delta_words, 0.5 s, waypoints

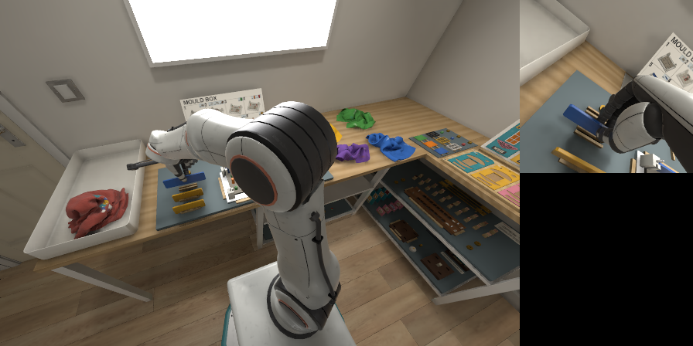R -324 578 513, 0 100 0, -33 0 94, 0, tips 22 56 176, 33 78 178, 9 78 177, -14 59 82, -31 58 74. Base. Camera 669, 0 74 68, 100 0 0

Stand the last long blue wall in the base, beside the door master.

R right 19 up 73 near 2 tipaway 0 close 1t503523491i498488496m498489495r500502498l500501498 B500500500
